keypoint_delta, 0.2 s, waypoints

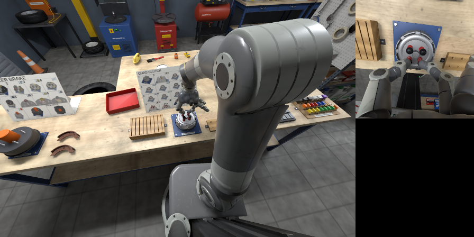R 56 594 475, 0 100 1, 97 0 22, 18, tips 0 -21 176, 30 125 157, 0 20 178, -30 124 157. Camera 746, 0 82 58, 100 0 0

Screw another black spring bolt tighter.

R494500492511500488489500513t500500500i500500500m500501500r500501500
